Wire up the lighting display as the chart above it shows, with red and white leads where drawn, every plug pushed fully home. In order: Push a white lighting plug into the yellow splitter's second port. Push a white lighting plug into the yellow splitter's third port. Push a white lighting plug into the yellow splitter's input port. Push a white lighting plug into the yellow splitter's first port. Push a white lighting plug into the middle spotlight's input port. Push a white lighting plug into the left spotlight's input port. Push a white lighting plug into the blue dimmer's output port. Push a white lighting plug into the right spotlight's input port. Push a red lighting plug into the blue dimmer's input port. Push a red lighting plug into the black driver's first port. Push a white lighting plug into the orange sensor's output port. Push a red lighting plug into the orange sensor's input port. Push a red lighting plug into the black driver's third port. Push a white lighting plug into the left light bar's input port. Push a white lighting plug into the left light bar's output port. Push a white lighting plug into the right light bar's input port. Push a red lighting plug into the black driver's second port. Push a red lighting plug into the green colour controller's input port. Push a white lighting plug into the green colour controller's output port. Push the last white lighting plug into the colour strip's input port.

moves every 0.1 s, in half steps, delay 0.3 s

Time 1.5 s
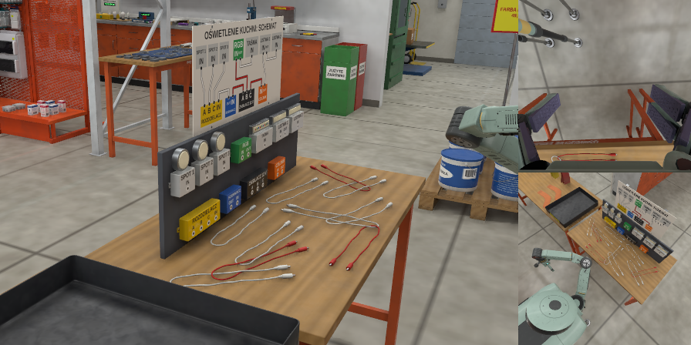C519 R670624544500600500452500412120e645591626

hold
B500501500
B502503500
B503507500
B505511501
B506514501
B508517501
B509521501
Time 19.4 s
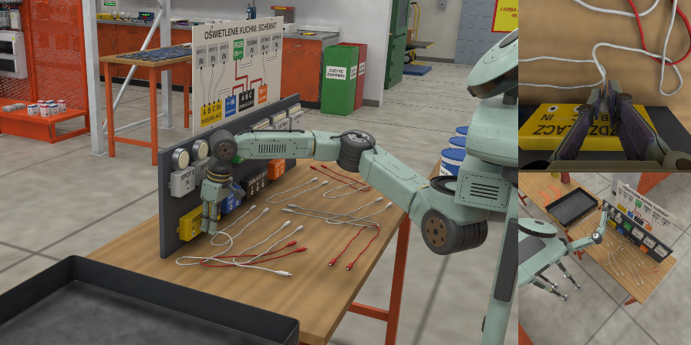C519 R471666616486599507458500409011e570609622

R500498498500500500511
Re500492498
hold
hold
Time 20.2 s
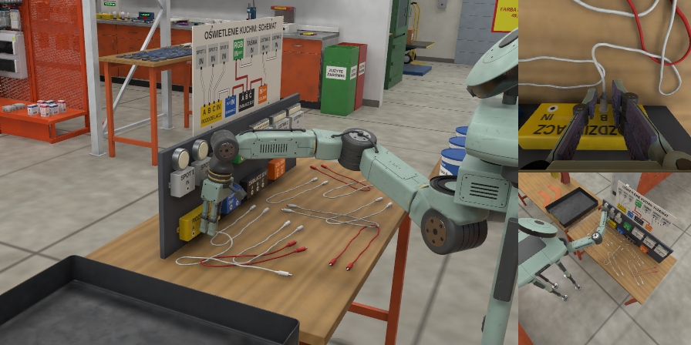C519 R472666616485599507458500409022e571608622

R575464529498552498500
R584474550498572498500e563486523
R588484563498584498500e566490522
R591494570496590497500e563508525
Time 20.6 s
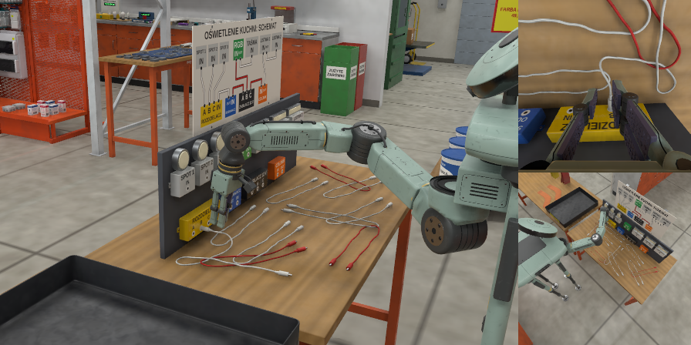C519 R481658616485599509447500415022e577604625

R591502572496592497500e561512523
R585516567496588497500e558506516
R585524567496588497500e559500513
R584528565498584500500e557500510
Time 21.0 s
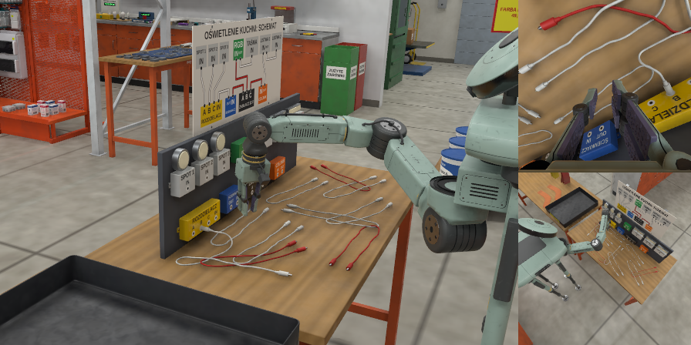C519 R500655630494599514407499463022e592602630

R574528559498576500500e551506509
R556524544498558500500e538504505
R538518532498540500500
R516506512500520500500
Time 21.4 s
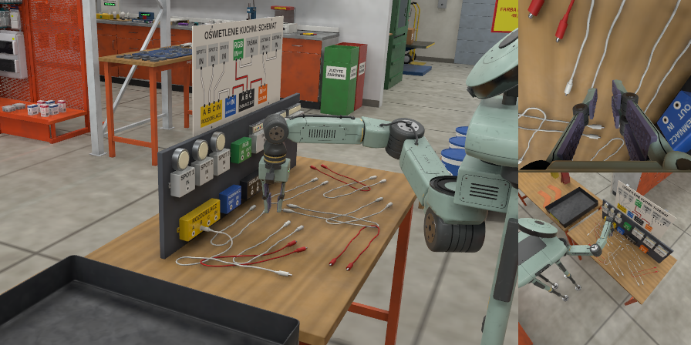C519 R518660644503599513403499526022e605603633

R505502505
R500500500
hold
R500504498
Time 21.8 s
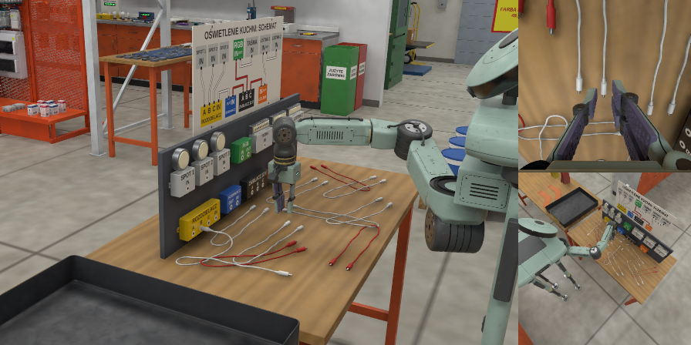C519 R525663650506599511413500550022e611604634

R500526498
R502550498500502498500
R500554498
R500544500e499514504
R502530500
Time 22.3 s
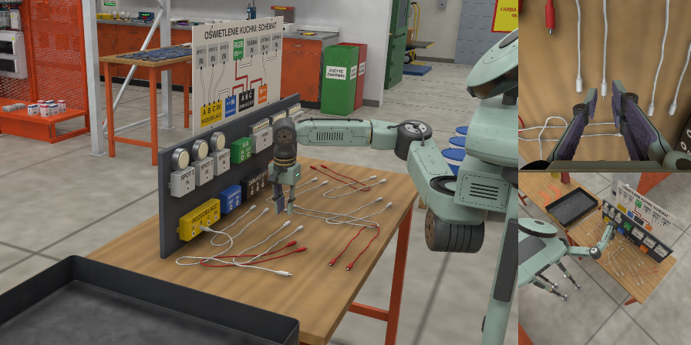C519 R525665649506599511413500550022e611605634

R500514500500500502478
R500506500
hold
hold
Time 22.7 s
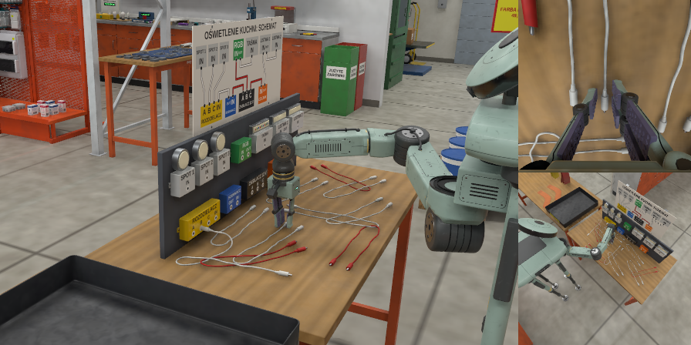C519 R525675649507599511414500551022e611608635

hold
hold
R500498500
R500474498
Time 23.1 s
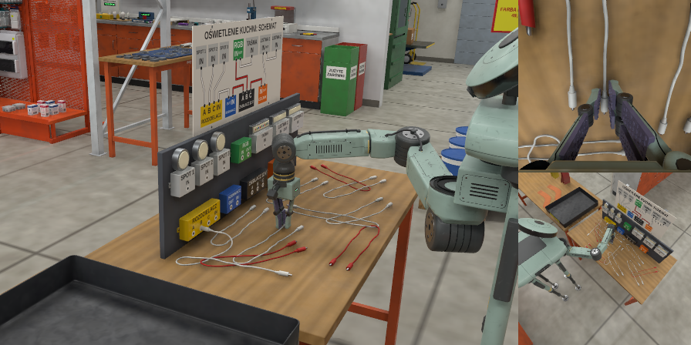C519 R525675649506599511414499551011e611609636

R496448497500496498500
R486432488500480498500
R468432473500460500500e481470489
R451448461500438500500e469482491
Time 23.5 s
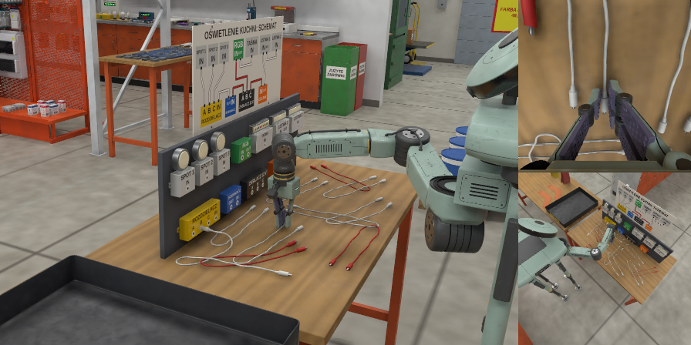C519 R525673649506599511414500551011e611608635

R440466453500424500500e460496494
R436480450500420500500e456504496
R435486448500416500500e454508495
R437496448500418500500e454514495
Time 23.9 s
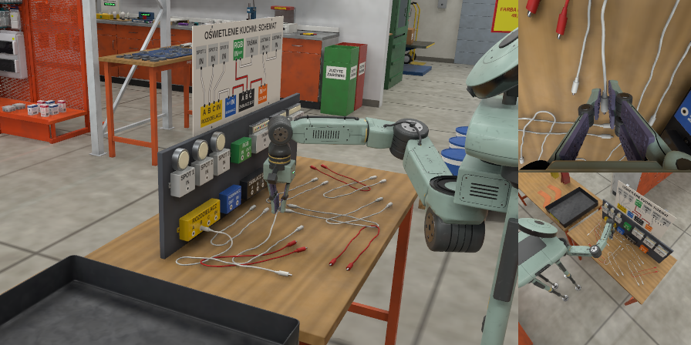C519 R519660644503599512403500524011e607603633

R437506448498418500500e454522495
R436516450498418500500e452522493
R434524452500418502500e451526493
R433528460500426502500e447530490
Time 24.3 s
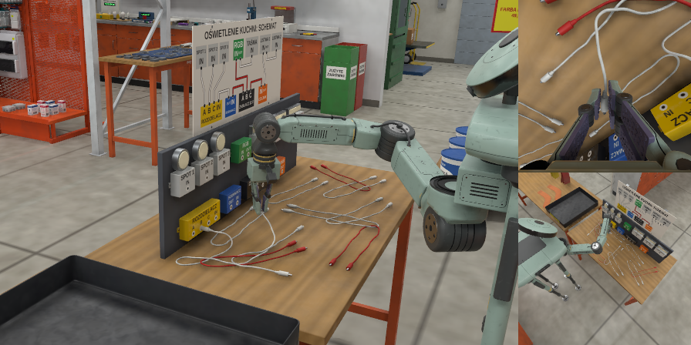C519 R505657633496599512407501463011e597605632

R437530473500442502500e447530488
R445530492500464502500e453524487
R461524506
R480512509502498500500
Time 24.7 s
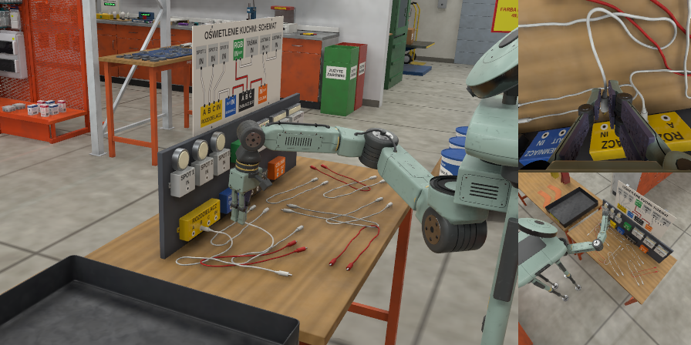C519 R491661623491599507444500417011e585610630

R493504505
R500500502
hold
R500500502
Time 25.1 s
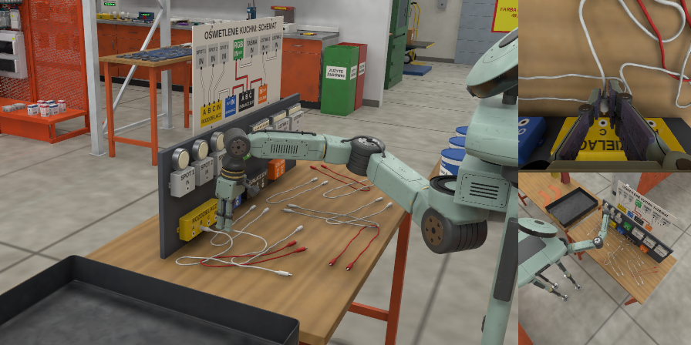C519 R482666622489599505458500409011e578614628

R489496506498500502500
R480496511498498502500
R480498511500498502500
R485500508503500505500
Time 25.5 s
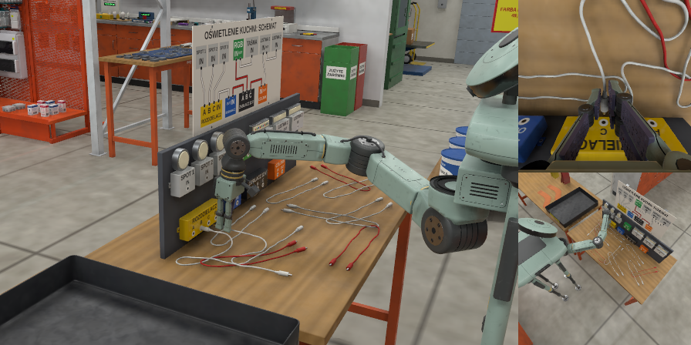C519 R482666623489599506458501409011e578614628

R487498506503500507500
R485498508503500508500
R483498508
R483498508
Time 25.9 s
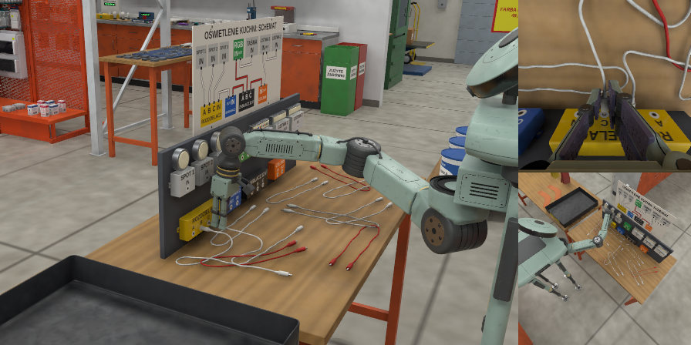C519 R478666625488599505459500409011e575615627

R485498508
R489498505
R496500501
R500500500
